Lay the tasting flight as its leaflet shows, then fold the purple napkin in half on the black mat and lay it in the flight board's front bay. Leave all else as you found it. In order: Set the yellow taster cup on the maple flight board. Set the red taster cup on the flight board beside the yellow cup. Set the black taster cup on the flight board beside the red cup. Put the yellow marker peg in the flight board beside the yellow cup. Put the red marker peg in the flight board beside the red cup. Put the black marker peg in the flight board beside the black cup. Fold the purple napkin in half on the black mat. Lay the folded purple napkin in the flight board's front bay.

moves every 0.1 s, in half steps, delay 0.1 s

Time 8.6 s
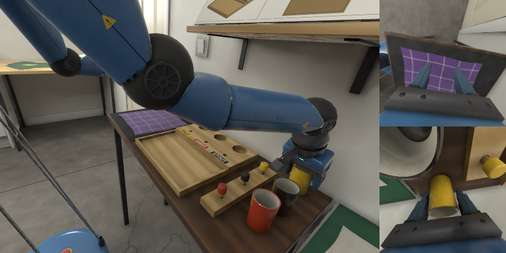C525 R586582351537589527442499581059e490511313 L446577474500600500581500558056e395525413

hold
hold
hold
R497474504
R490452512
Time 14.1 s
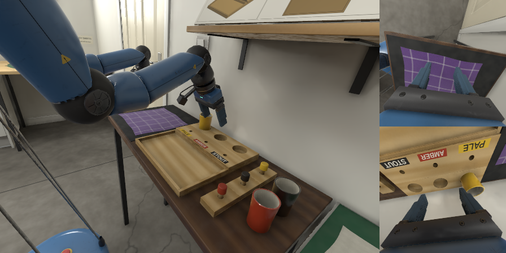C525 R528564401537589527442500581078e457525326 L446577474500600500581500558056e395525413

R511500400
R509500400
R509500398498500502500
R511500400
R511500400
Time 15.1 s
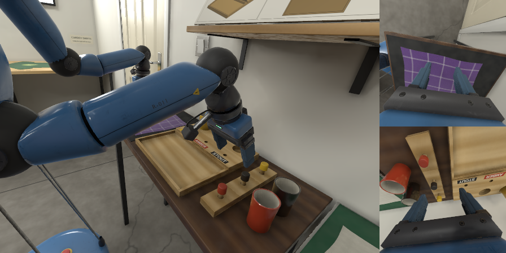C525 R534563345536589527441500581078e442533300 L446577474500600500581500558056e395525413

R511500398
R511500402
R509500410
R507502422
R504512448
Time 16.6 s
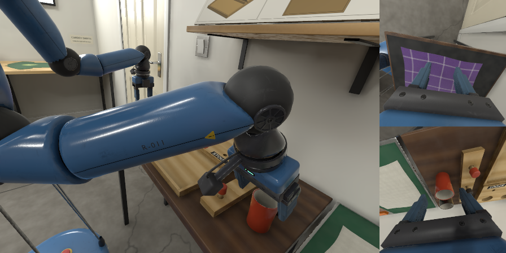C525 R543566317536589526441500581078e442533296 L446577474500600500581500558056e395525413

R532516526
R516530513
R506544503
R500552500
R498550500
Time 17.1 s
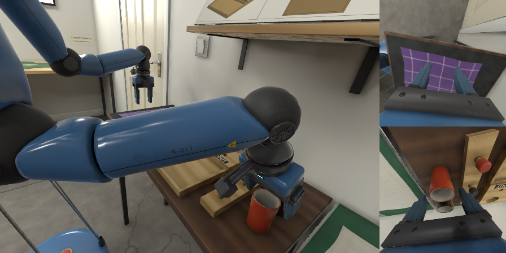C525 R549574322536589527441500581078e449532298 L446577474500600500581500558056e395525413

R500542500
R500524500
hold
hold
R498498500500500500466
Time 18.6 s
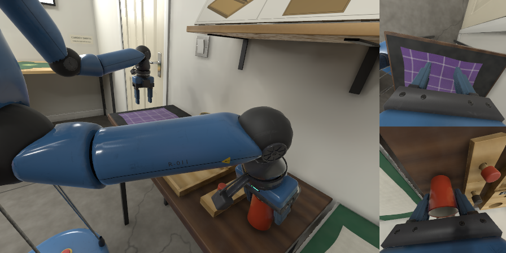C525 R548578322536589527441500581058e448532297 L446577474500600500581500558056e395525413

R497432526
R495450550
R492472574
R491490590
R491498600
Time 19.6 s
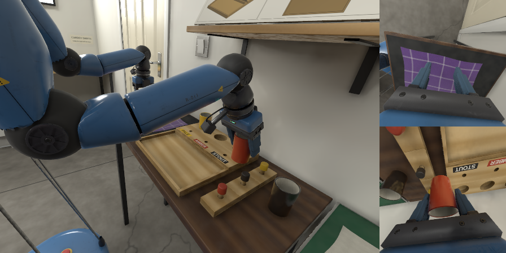C525 R544566363536589526441500581058e454530308 L446577474500600500581500558056e395525413

R489500602
R491500602
R489500600
R489500600
R489502598
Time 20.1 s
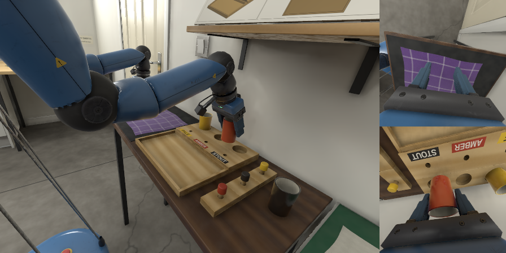C525 R541566391536589526441500581058e461525321 L446577474500600500581500558056e395525413

R490508584
R492516564
R495528538
R499534518
R499522504
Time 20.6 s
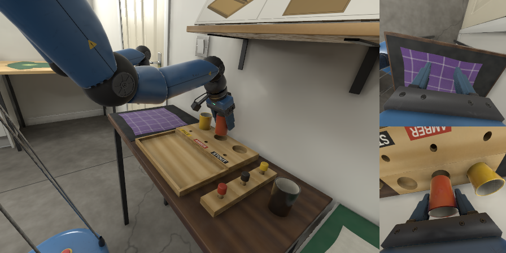C525 R539572409536589526441500581058e465519333 L446577474500600500581500558056e395525413

hold
hold
hold
hold
R502504498
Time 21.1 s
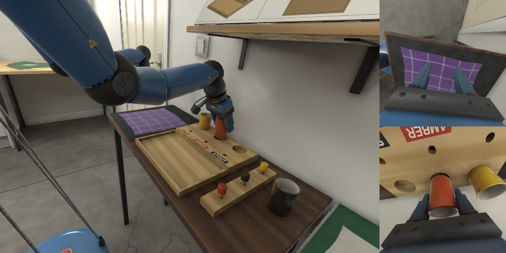C525 R539573410536589527441500581058e465519334 L446577474500600500581500558056e395525413

R502508498
R502516500
R500524500
R500524500
R498520498500500500520
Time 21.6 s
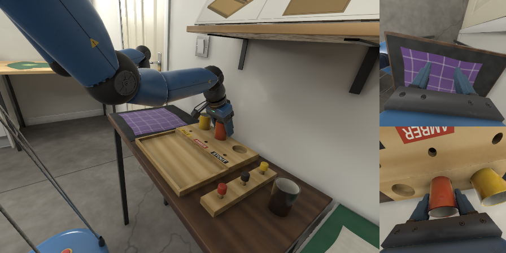C525 R540578410536589527441500581058e466518334 L446577474500600500581500558056e395525413

hold
R498502498
R500502500
hold
hold
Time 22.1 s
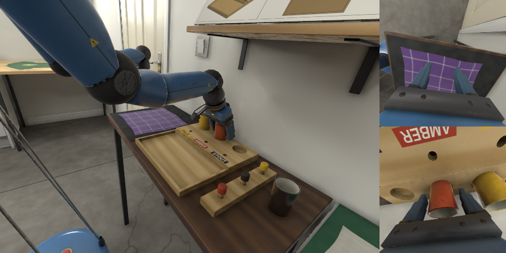C525 R540580410536589527441500581078e466518334 L446577474500600500581500558056e395525413

hold
hold
R498472500
R498446500
R500436498
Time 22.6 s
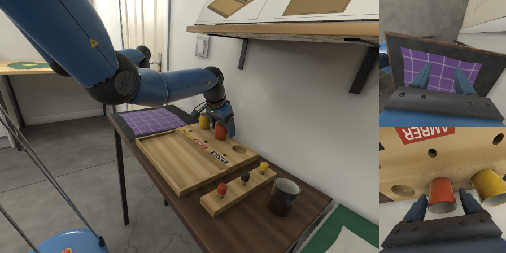C525 R539576410536589527441500581078e466518334 L446577474500600500581500558056e395525413

R501436494
R506454479
R511476461
R520490439
R528496418
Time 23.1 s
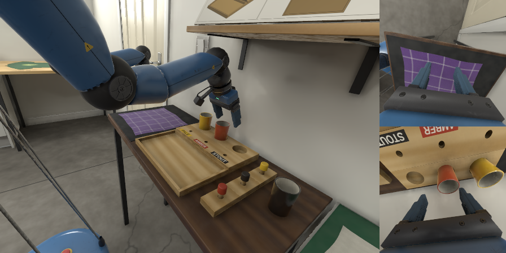C525 R541564403536589527441500581078e465520331 L446577474500600500581500558056e395525413

R528500408
R528500406500502498500
R530498406
R530498406
R530500406
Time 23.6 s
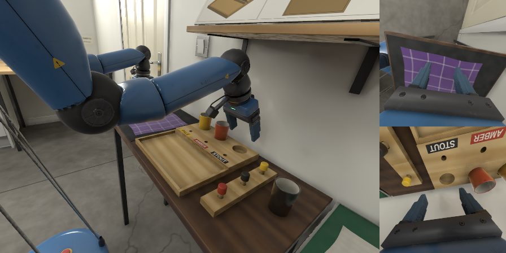C525 R550564378537589527441500581078e463525318 L446577474500600500581500558056e395525413

R531500404
R528498406
R530498406
R531498404
R528498406
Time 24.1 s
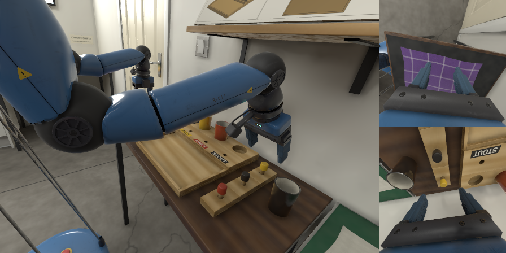C525 R558563352537589527441500581078e463527309 L446577474500600500581500558056e395525413

R526500417
R524502429
R515510452
R507518473
R502514490
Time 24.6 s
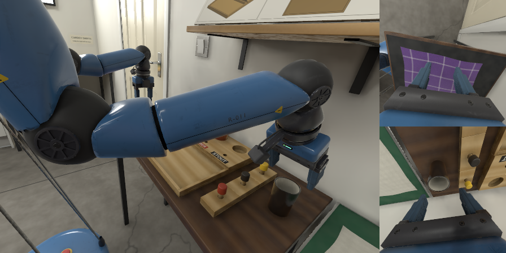C525 R564565333537589527441500581078e465527302 L446577474500600500581500558056e395525413

R500504498
hold
hold
hold
R502520500
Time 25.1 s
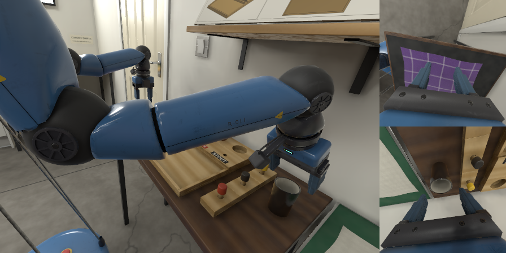C525 R564566332537589527442500581078e465527302 L446577474500600500581500558056e395525413

R502542500
R502552502
R502552502
R500546500
R498536498
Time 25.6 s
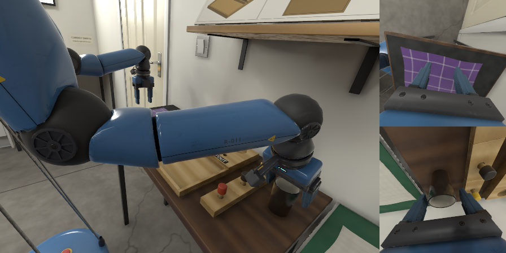C525 R565578333537589527441500581078e465527302 L446577474500600500581500558056e395525413

R498520498
hold
R500500500
R500500500500500500466
hold
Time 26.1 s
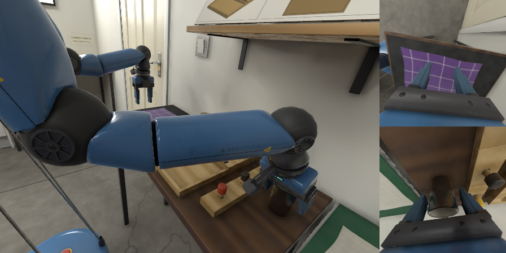C525 R565582332537589527442500581078e465528302 L446577474500600500581500558056e395525413

R500498500
hold
hold
hold
hold
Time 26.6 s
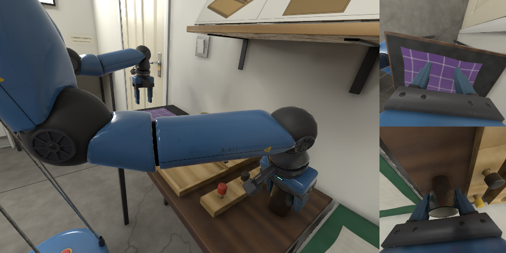C525 R565582333537589527442500581058e465528302 L446577474500600500581500558056e395525413

hold
R499474504
R498450512
R494440533
R489440557
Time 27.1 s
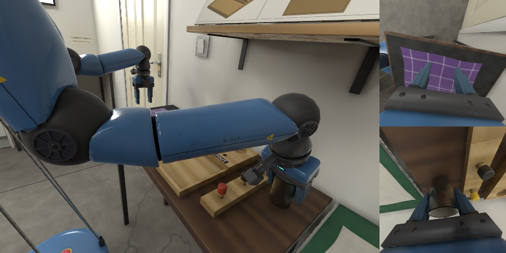C525 R565575334537589526442500581058e465528302 L446577474500600500581500558056e395525413

R486448575
R483462586
R482476592
R482486594
R482496596
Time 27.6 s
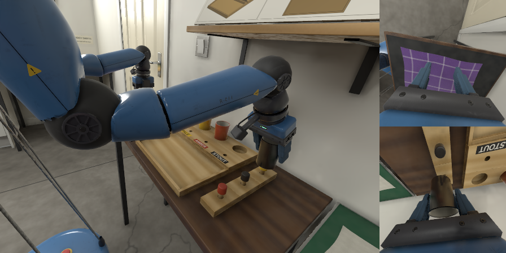C525 R560564357537589526442500581058e466526309 L446577474500600500581500558056e395525413

R482502594
R482506594
R482510592
R485514579
R489520559
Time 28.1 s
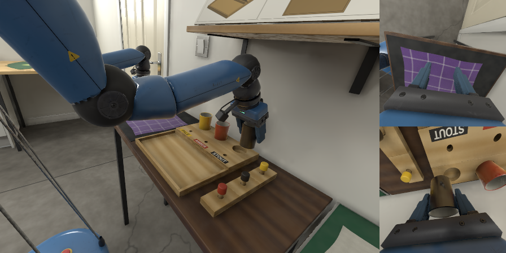C525 R555566383537589526442500581058e468523320 L446577474500600500581500558056e395525413

R491530535
R497534516
R499524504
hold
hold
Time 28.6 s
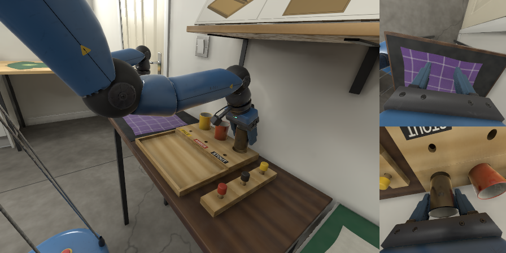C525 R554574390537589527442500581058e469521325 L446577474500600500581500558056e395525413

R498498498
hold
hold
hold
R498502500
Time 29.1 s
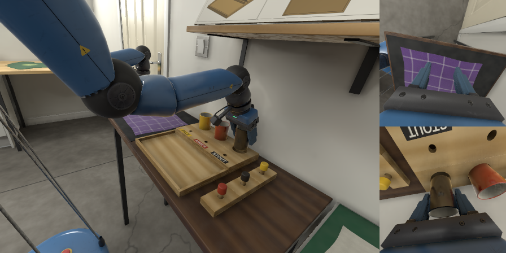C525 R554573390537589527442500581058e469521325 L446577474500600500581500558056e395525413

R498506500
R498516500
R498524500
R498524500
R500520500500500500520
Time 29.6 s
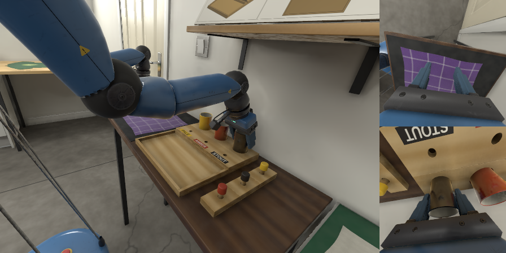C525 R554578390537589527442500581058e469521325 L446577474500600500581500558056e395525413

R500512498
hold
hold
hold
hold
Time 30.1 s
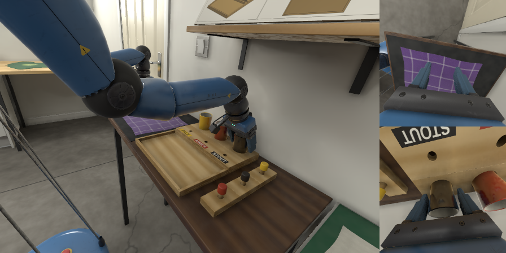C525 R554580390537589527442500581076e469521325 L446577474500600500581500558056e395525413

hold
hold
R500474500
R500448500
R500430500
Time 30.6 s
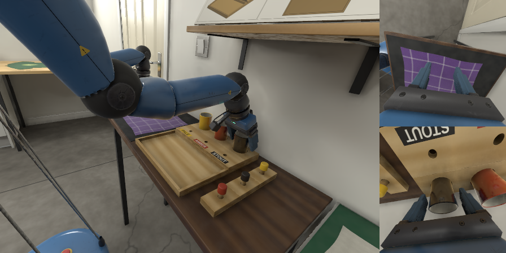C525 R554576390537589527442500581078e469521325 L446577474500600500581500558056e395525413

R498428498500500500466
R503442486
R508464471
R514488448
R520502428
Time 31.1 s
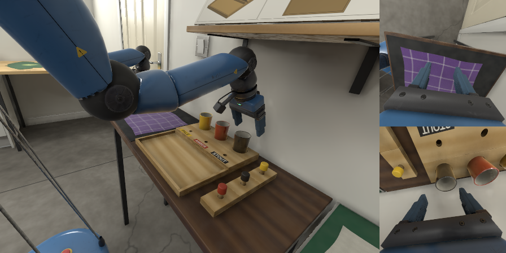C525 R555562385537589527441500581076e469521323 L446577474500600500581500558056e395525413

R522510415
R523512411
R519518422
R516522438
R509530461
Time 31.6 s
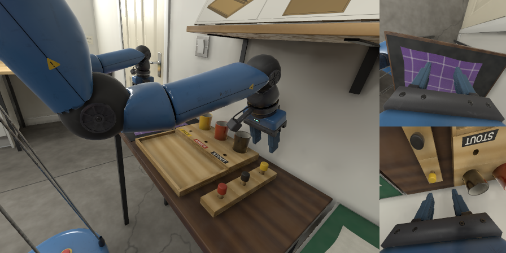C525 R561566363537589527441500581044e468525314 L446577474500600500581500558056e395525413

R504536480
R502524492
hold
hold
hold
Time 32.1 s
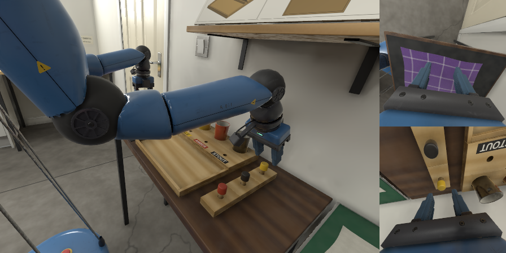C525 R562571359537589527442500581044e467525311 L446577474500600500581500558056e395525413

hold
hold
R502522502500500502500
R502542502
R502546500
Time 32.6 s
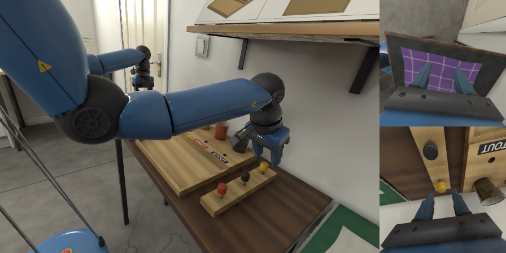C525 R562575359536589526442500581044e468525311 L446577474500600500581500558056e395525413

R500538500
R500522500
hold
hold
R498498498500500500466
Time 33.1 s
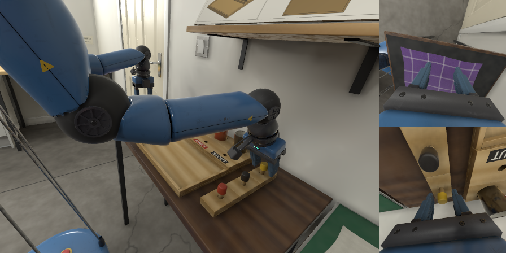C525 R562581359536589527442500581044e468525311 L446577474500600500581500558056e395525413

hold
hold
R500500500
hold
hold
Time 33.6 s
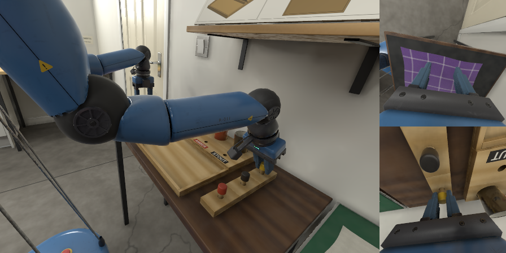C525 R562581359536589527442500581020e468525311 L446577474500600500581500558056e395525413

hold
hold
R500472500
R497446504
R489440514
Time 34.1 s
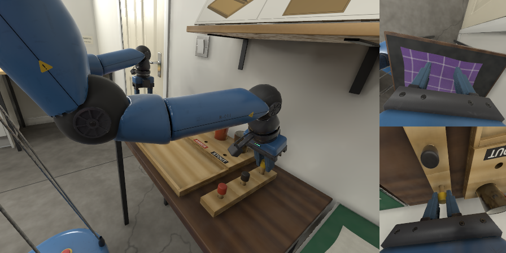C525 R562577359536589527442500581020e468525311 L446577474500600500581500558056e395525413

R477448526
R459466545
R443484562
R433494571
R431496574
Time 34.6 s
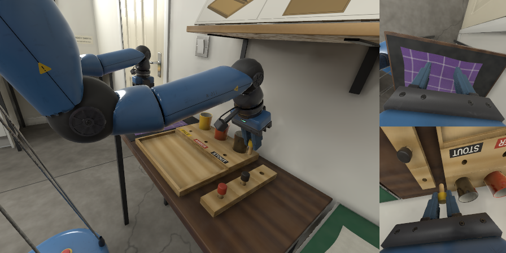C525 R552568371537589526442500581020e463526314 L446577474500600500581500558056e395525413

R430498576
R431498574
R431498574
R430498576
R430498576
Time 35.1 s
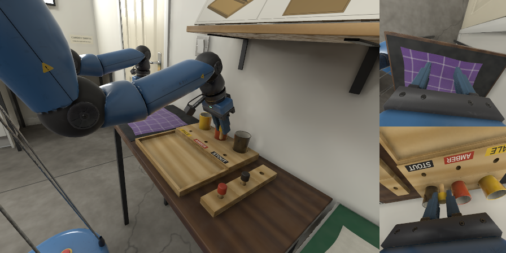C525 R532567391537589526442500581020e456527319 L446577474500600500581500558056e395525413

R431496574
R431498574
R433500573
R443506562
R456516547
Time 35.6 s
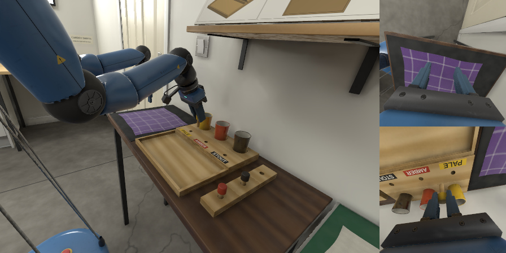C525 R513567412537589526442500581020e452526327 L446577474500600500581500558056e395525413

R474528528
R488534512
R495524503
hold
hold
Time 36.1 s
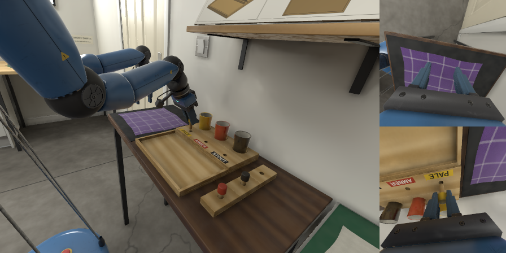C525 R508574417536589526442500581020e450525331 L446577474500600500581500558056e395525413

hold
hold
R502504500
R504510503
R504516501
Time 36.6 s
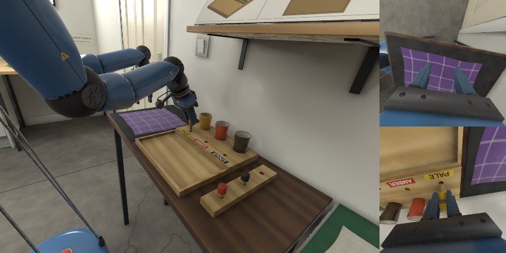C525 R508574417536589526442500581020e450525331 L446577474500600500581500558056e395525413

R502522500
R500524500
R498520500
R498514500
R500508500
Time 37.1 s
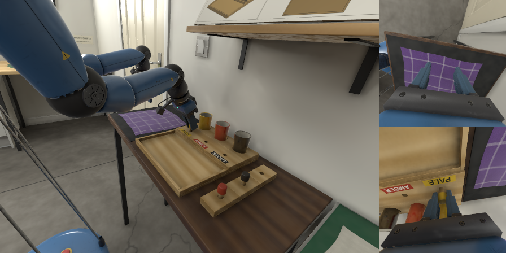C525 R509580418536589526442500581020e451525331 L446577474500600500581500558056e395525413

R500502500
hold
hold
R500502500500500500524
hold
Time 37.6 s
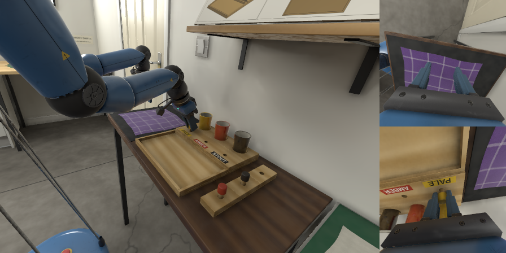C525 R509580418537589527442500581020e451524331 L446577474500600500581500558056e395525413

hold
hold
hold
hold
R500484498
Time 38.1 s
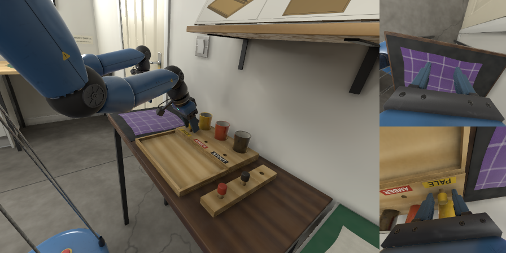C525 R509581418537589527442500581044e451525331 L446577474500600500581500558056e395525413

R500460498
R502450488
R505456473
R510472447
R517486422
